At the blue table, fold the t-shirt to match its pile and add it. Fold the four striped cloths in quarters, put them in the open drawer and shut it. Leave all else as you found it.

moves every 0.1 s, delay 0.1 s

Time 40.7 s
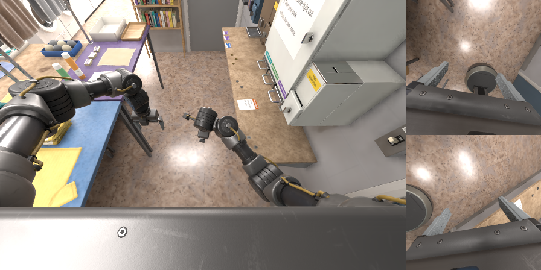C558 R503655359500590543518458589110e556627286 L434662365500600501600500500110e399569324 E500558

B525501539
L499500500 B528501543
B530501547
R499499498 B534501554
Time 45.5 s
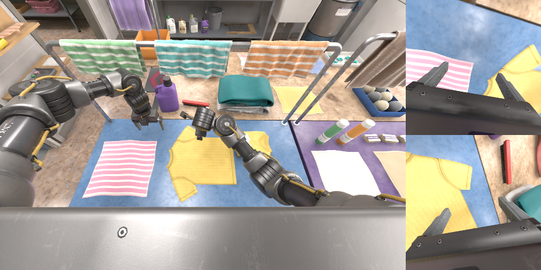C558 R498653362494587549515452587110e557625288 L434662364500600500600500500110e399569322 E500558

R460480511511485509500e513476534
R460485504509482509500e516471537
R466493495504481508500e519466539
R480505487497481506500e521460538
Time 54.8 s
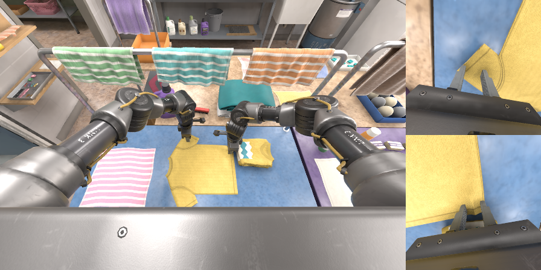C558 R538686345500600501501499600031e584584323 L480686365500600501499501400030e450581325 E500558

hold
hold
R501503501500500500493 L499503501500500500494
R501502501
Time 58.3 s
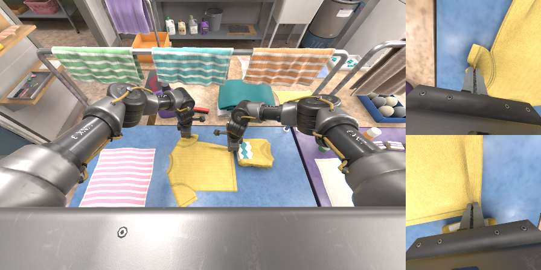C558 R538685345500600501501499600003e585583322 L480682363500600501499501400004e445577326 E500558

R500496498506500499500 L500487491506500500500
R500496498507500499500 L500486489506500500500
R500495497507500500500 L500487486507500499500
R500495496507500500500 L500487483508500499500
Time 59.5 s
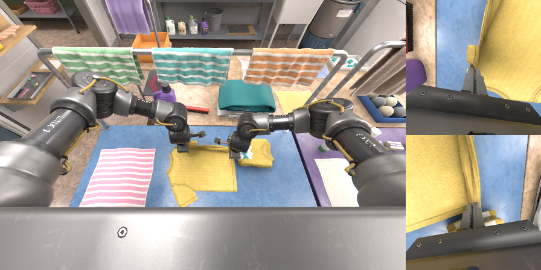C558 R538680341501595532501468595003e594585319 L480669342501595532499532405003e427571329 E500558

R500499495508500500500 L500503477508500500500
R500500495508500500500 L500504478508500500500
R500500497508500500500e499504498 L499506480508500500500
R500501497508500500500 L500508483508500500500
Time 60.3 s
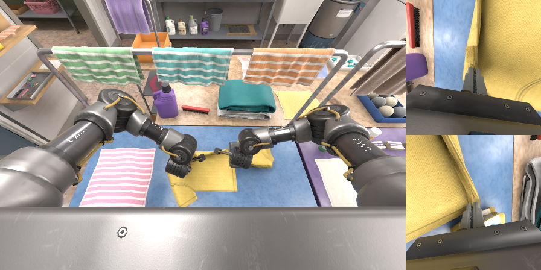C558 R538680338501585553501447585003e595589317 L480673326501585552499552415003e438582325 E500558

R500503499506500500500 L499511494506500500500e521510493
R500502499506500500500 L499510495506500500500
R500502499505500500500 L500509497505500500500
R500502499504500500500 L500509498505499500500e513512492
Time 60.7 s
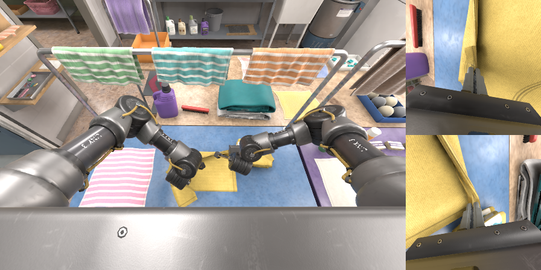C558 R538681337501580560501440580003e593589317 L480677323501580559498559420003e447587322 E500558

R500502500504500500500 L500508499504500500500e514507494
R500501500 Le509504496
L500501500501500500500
hold
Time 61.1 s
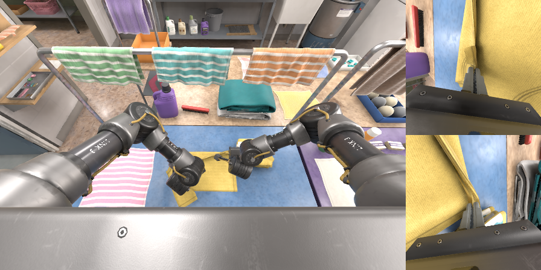C558 R538681337501577564501436577003e591588318 L480680323501577564499564423003e451590320 E500558

R500500500
hold
hold
hold
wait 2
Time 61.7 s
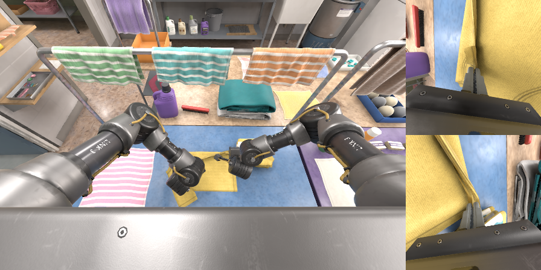C558 R538681337501577564501436577003e591588318 L480680323500577564499564423003e451590319 E500558

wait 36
R500500500500500500527 L500500500500500500527
hold
hold
hold
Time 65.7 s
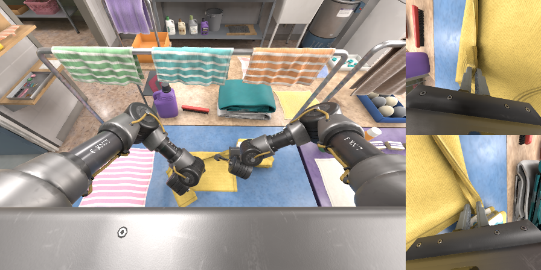C558 R538681337501577564501436577021e591588318 L480680323500577564499564423017e451590320 E500558

hold
hold
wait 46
R500499499 L500500499e507496500
R500497498 L500499497e520490501
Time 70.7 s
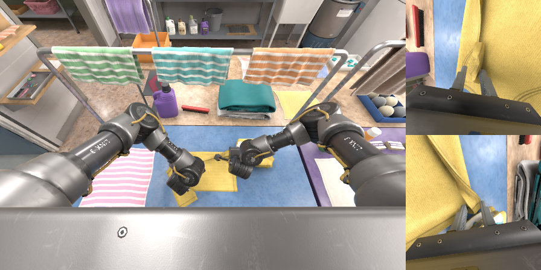C558 R538681337501577564501436577030e591588318 L480680323500577564499564423030e451590319 E500558

R500496496 L500497495e529486500
R501496493 L501497492e532488497
R500497491498500500500 L500497490498500501500e522490498
R499499489494500500500 L499499488494500501500e499493504
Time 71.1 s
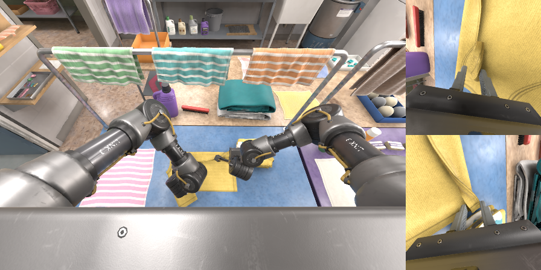C558 R538680335501577564501436577030e592589317 L480680320501577564499564423030e461586319 E500558

R499501486490500500500 L498500487490499500500e481493509
R499502485488500500500 L499501485488499500500
R500501483487500500500 L500501484487500500500
R500500482487500500500 L501501481487500500500
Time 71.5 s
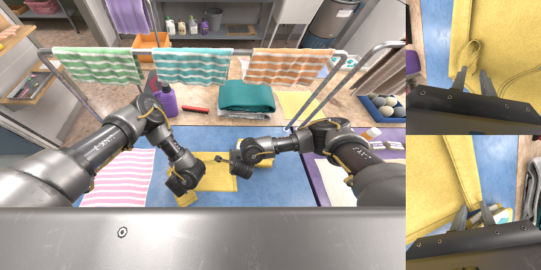C558 R538681329501585552501448585030e598596311 L480680315500585552499552415030e458583322 E500558

R501500481488500500500 L500500480487500500500
R500501480488500500500 L500499478487500500500e478501504
R499499480487500500500e491496508 L500498478487500499500e475503502
R499496480487501499500e489487515 L499498478487500499500e480502502
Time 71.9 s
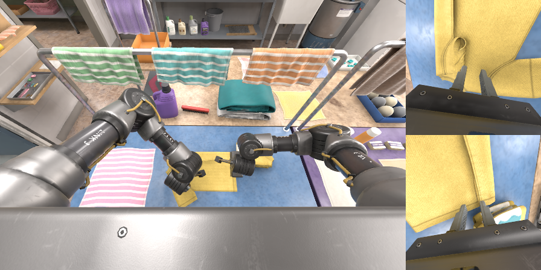C558 R538681322500593536501464593030e598599308 L479679306499593536499536407030e450581324 E500558

R499491482487501499500e489480518 L499495479488500500500e486497504
R500487482487500500500e491476518 L500491479487500500500e489493504
R500485482487500500500e494475518 L500489479487500500500
R500487482487500500500e494476516 L501488480487500500500
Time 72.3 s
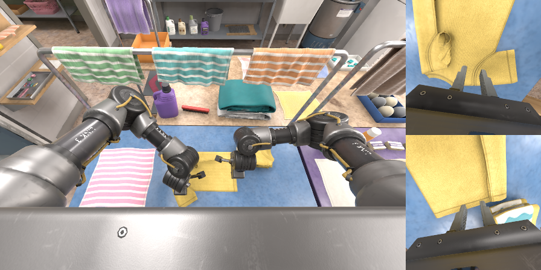C558 R538676314501598519501481598030e594592315 L479677298500598519499519402030e444580325 E500558

R499490482488500500500e495478513 L500490481488500500500
R499495482488500500500e496482510 L499493481489500500500
R499498482491500500500e495486508 L499497482491500500500
R500500483495500500500e494491506 L500499482
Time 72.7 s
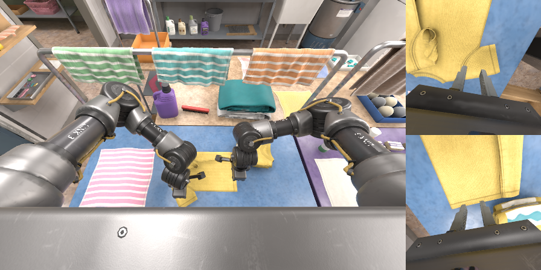C558 R538673306501600502502498600030e592584320 L479673290500600503499503400030e441577327 E500558

R500500484e494496504 L500500483
R500500485e494498503 L500500484
R500500487e494498503 L500500487
R500500488e493497503 L500500488
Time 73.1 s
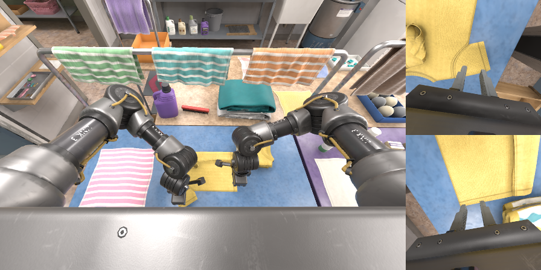C558 R537673300500600500502500600030e589582322 L479673283500600500499500400030e442579326 E500558

R500500490e494497503 L500501491
R499499493 L500500492
R500500495 L500500494
hold
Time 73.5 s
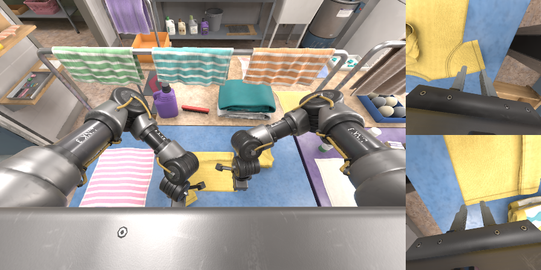C558 R537673297500600500502500600030e587581323 L479673279500600500499500400030e445581325 E500558

hold
hold
R500504500 L499504500
R500509499 L499509499
R500514498 L499513498
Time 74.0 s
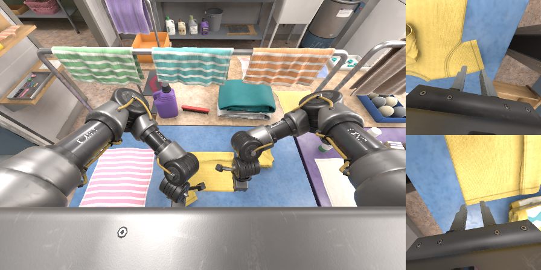C558 R537674296500600500501500600030e587581323 L479674279500600500499500400030e445582325 E500558

R500516497 L499516497
R500517497 L498517497
R501517497 L498517497
R500514498 L499515498
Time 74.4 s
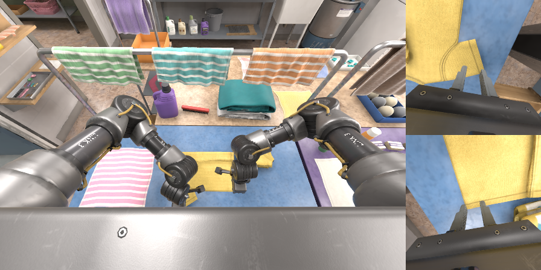C558 R537680295501600500502500600030e587586320 L479680278500600500499500400030e443587322 E500558

R500511499500499501500 L499511498e491513493
R500506499 L499506499
R500503500500500500500
hold
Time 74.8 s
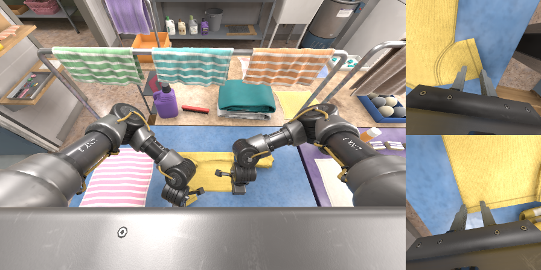C558 R538685295500600500501500600030e589589318 L478685277500600500499500400030e440592320 E500558

R500500500 L500500500
hold
hold
R500501500 L500501499
R500502500 L500502499
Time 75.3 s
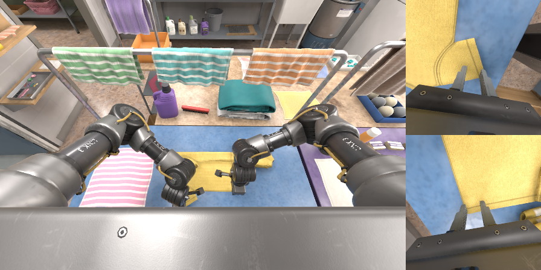C558 R538685295500600500501500600030e589590318 L478685277500600500499500400030e440592320 E500558

R500502499 L500503500
R500502499
R500503500 L500502500
L500502500
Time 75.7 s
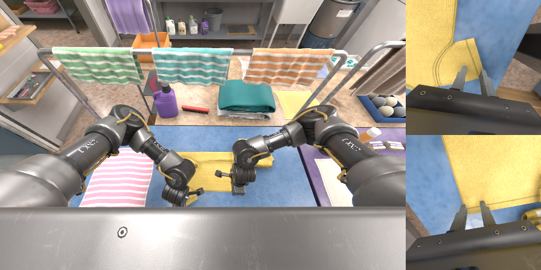C558 R538686295500600500501500600030e589590318 L478686277500600500499500400030e440593320 E500558

R500502500 L500503500
R500503500500500500492 L500503500500500500492
hold
R500502500 L500502500
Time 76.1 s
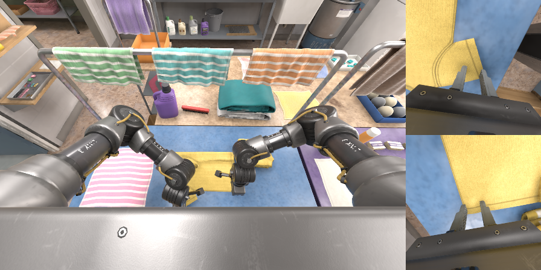C558 R538687295500600500501500600025e589591318 L478687278500600500499500400030e439593320 E500558

hold
hold
hold
R500502500500500500494 L500501500500500500494
hold
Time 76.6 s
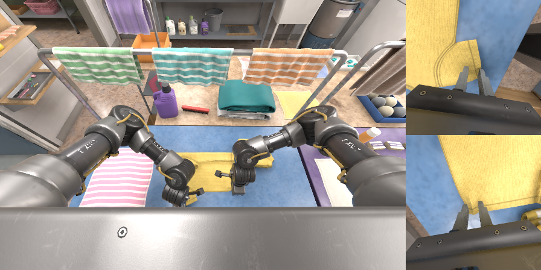C558 R538687295500600500501500600022e589591318 L478687277500600500499500400023e439593320 E500558

L500502501
hold
R500502499499500500494 L500502500500500500494
hold
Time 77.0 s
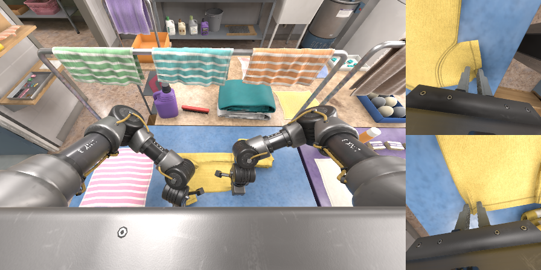C558 R538687295500600501501499600011e589591318 L478687278500600500499500400012e439593320 E500558

R500502500
hold
R500502500500500500496 L500502500500500500496
hold
R500502500500500500503 L500501500500500500503
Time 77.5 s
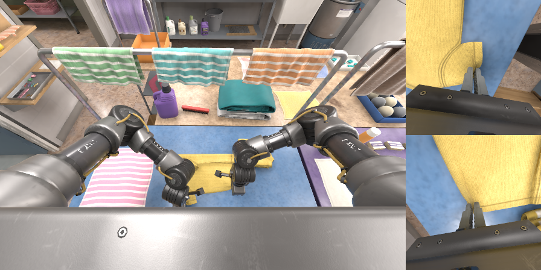C558 R538687295500600500501500600005e589591318 L478687277500600500499500400005e439593320 E500558

hold
R500502500499500500495 L500502501500500500495
hold
hold
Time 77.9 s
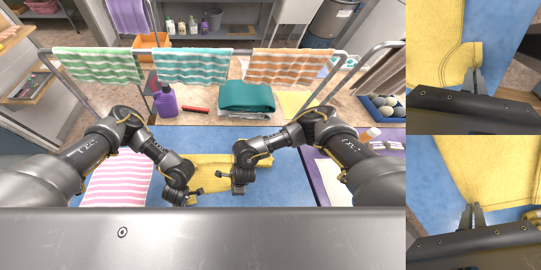C558 R538687295500600500501500600007e589591318 L478687277500600500499500400005e439593320 E500558

hold
L500502500
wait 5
R500503500
hold
hold
R500500500 L500498501
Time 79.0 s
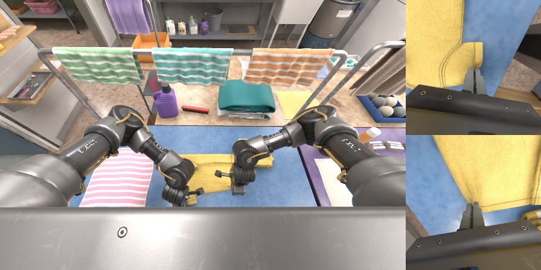C558 R538687295500600500501500600003e589591318 L478687278500600500499500400003e439593320 E500558

R500497500 L500494501
R500496501 L500491502
R500496501 L500489502
R500496500499500500500 L500489503
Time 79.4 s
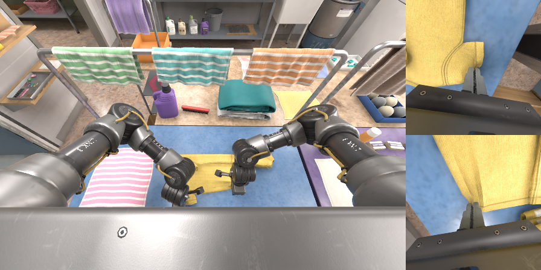C558 R538685295500600500501500600003e589590318 L478684278500600500499500400003e439591320 E500558

R500495500498500500500 L500488505
R500495502496500500500 L500487508499500500500
R500495503495500500500 L500487510498500500500
R500494504495500500500 L500487513497500500500
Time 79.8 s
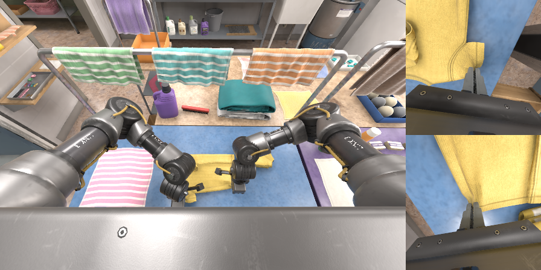C558 R538684295500600496501504600003e589588319 L478679280500600499499499400003e439587323 E500558

R500494504494500500500 L500487515
R500495504494501500500 L500487517498500500500
R500495504494501500500 L500487519497500500500
R500495505494500500500 L500488522497500500500
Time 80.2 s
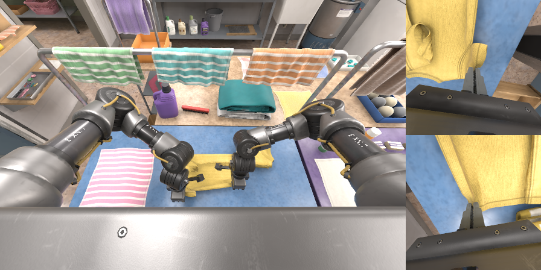C558 R538681297500599488501512599003e590586320 L478673287500600496499496400003e436581325 E500558

R500495506493500500500 L500490524497500500500
R500496506493500500500 L501492525e491483506
R500496506493500500500 L501493526498500500500
R501497507494500500500 L500495527498501500500
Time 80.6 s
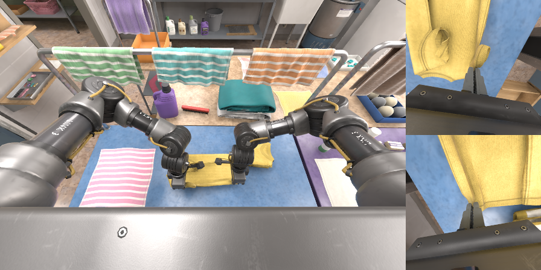C558 R538679299500598479501521598003e591583321 L478669297500600492499492400003e431574328 E500558

R501497507494500500500 L500497527497500500500
R500498506493500500500 L500500525497500500500
R499499506493500500500 L500502524498500500500
R499500506494500500500 L500504523498500500500
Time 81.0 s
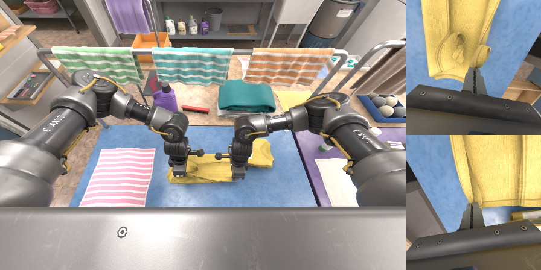C558 R538678302500595470501530595003e590581322 L478668307500599488499488401003e428570329 E500558

R500501505494500501500 L500506522498500500500
R500501504494500501500 L501507519498500500500
R500502503494500500500 L501508516498500500500
R500502503495500500500 L501509513498500500500
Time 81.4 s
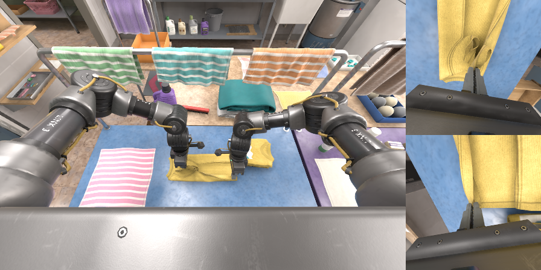C558 R538678304499592462501538592003e589581322 L479671316500599485499485401003e427569329 E500558

R500503502495500500500 L500510511
R500503502495500500500 L499511508499500500500
R500503502495500500500 L499511506498500500500
R500503501496500500500 L500510504e504503499
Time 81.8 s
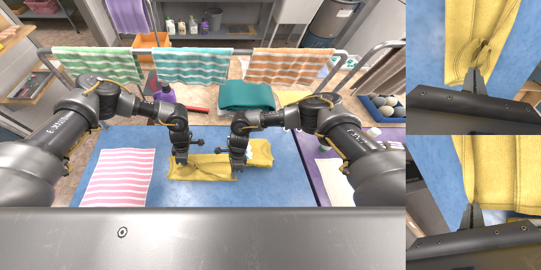C558 R538680305499590456501544590003e586582322 L479675320500598482499482402003e429571328 E500558

R500503500496500500500 L500509504499500500500
R500503500497500500500 L500508502499500500500
R500503500497500500500 L500507501498500500500
L500505500
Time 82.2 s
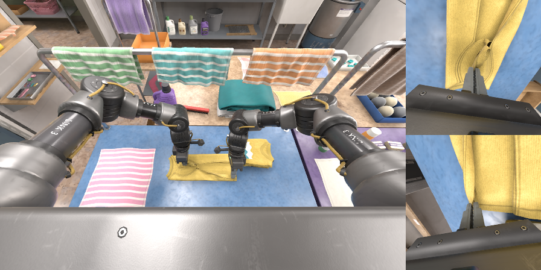C558 R538681306499587451501549587003e584583323 L478679322500598480499480402003e430573328 E500558

hold
hold
hold
R501500500500500500521 L500501499503500500517
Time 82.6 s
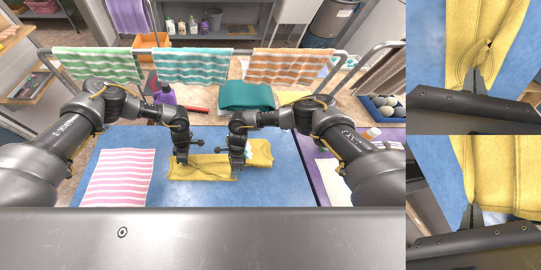C558 R538681306499587450501550587003e583584322 L479680322500598479499479402003e431574328 E500558

L501502499506500500500
R500500500 L500503498507500500500
R500500500501500500500 L500502499507500500500
R500500502507500499500 L500502502507500500500
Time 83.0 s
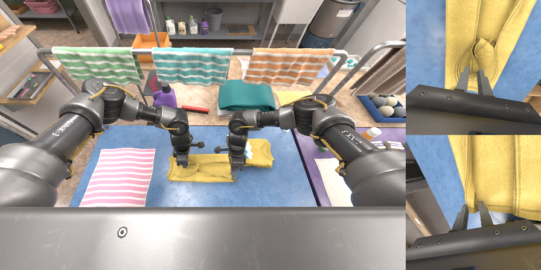C558 R538681306499587450501550587024e583584322 L479681321500599487499487401020e430575327 E500558

R501499505513500499500 L500502505507500500500
R500499508517500500500e513492501 L500502508506500500500
R500500511518500500500 L500501511506500500500
R500502513517500500500 L501500515505500500500
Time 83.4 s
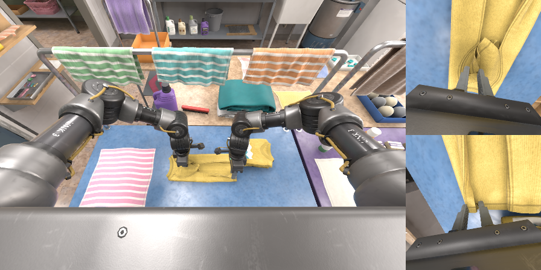C558 R538681308500594467501533594024e587582323 L479681324500600496499496400020e430575327 E500558

R500503514517500500500 L500500517
R500502517517500500500 L500500518501500499500
R500500519517500500500 L500499518
R501498517513500500500 L498496515
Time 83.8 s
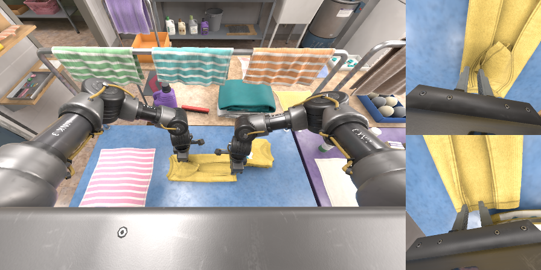C558 R538682314500600491501509600024e590581322 L479681330500600500499500400020e430575328 E500558

R501495513507500499500 L496492511e499490503
R500488508 L492485507
R499480505 L489479505
R500476502 L486479503
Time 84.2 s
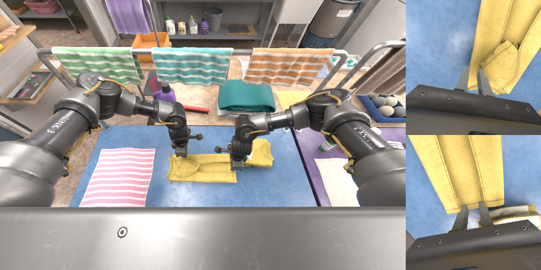C558 R538679319501600500501500600024e590579323 L477677335501600500499500400020e429571329 E500558

R500477501 L485484500
R503479500 L485488497
R506482499500500500500e507485503 L486489496
R509484499e510485502 L485490494
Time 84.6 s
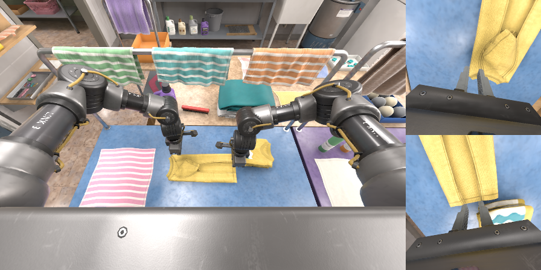C558 R539669320501600500501500600024e592573325 L471671335501600500499500400020e422566329 E500558

R512486499 L484492491
R513488499 L484494490
R513490498 L486496490
R513491498 L487497490
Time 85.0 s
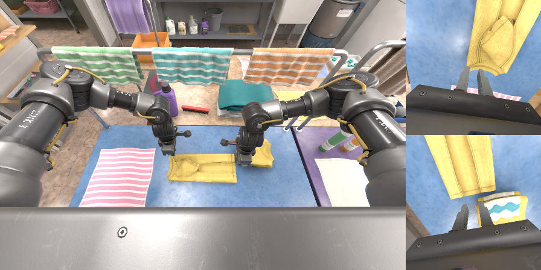C558 R544664319501600500501500600024e596568325 L464667331501600500499500400020e415563328 E500558

R512493498 L488498490
R510494498 L490499491
R508496498 L492500493e495497499
R505497499 L495500496
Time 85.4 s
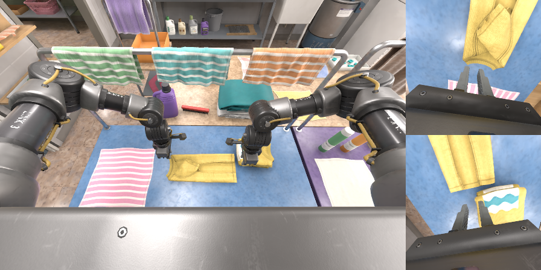C558 R548661319501600500501500600024e601565323 L460667328501600500499500400020e410562327 E500558

hold
hold
hold
R503500500 L501501498500508500518
R506500499 L503501497500516500500
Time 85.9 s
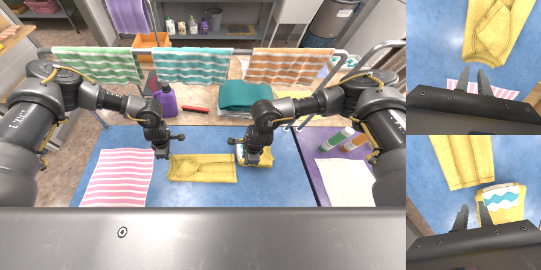C558 R549660318501600500501500600024e603564323 L459667327501600500499500400020e409561327 E500558

R510500498 L504502496500520501500
R512500498 L504503496500520501500
R513500498 L504504495500521500500
R514499498 L505504495500520500500
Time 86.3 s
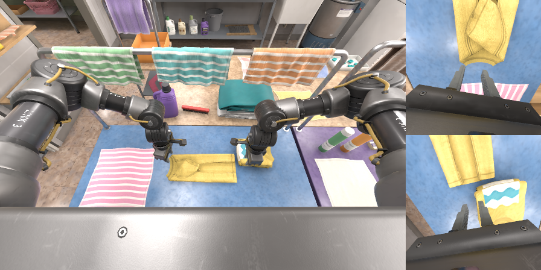C558 R553660318501600500501500600024e606564322 L460668326500600500474500403038e412561328 E500558

R515499497 L504505494500520500500
R516499497 L504505494500520500500
R518500497 L504506494500520500500
R520500498 L505507495500520500500e503509499
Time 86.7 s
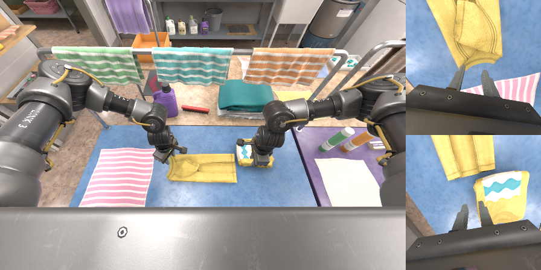C558 R559660317501600500501500600024e612564318 L462670323500600500447500415038e414562328 E500558

R520499497 L504508496500521500500e502511498
R519499497 L504508496500520500500
R519499497 L503508497500520500500
R520500497e519494488 L503508496500520500500
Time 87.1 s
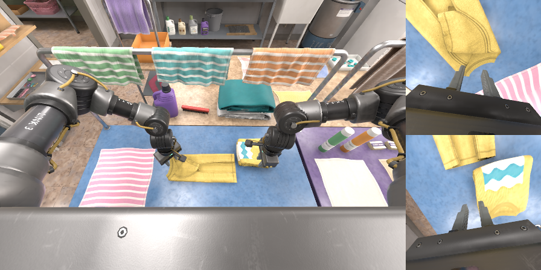C558 R566660316501600500501500600024e620563314 L464673322500600500425499434038e416566328 E500558

R520499497 L503508497501520500500e500509498
R520499498 L502509497501520500500e499513496
R518499497 L501510498500520500500
R517499498 L501509499500520500500
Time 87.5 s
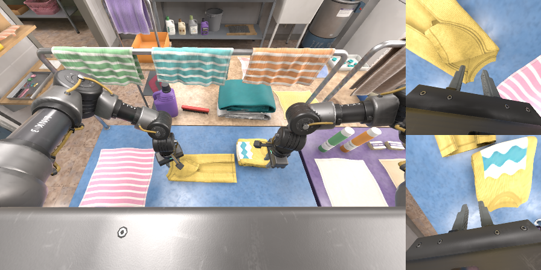C558 R575660315500600500501500600024e627561309 L465676320500600500409500458038e417569327 E500558

R516500497 L501509499500521500500
R515500498 L502508499500520500500e499510497
R514500498 L501508499500518500500e497512496
R511499498 L500507499500516500500
